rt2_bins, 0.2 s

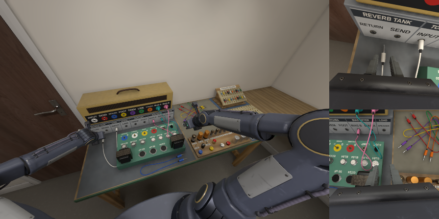R 455 -288 205, 59 9 -80, 15 -99 0, 28. L 614 288 66, 57 5 -82, 10 -100 1, 28. Base. Head -16 41. Camera 54 -23 726, 72 -21 -66, -28 -96 0

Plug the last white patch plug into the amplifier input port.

0 128 128 128 128 128 128 191 128 128 127 128 128 130 189 128 128 128 128 128
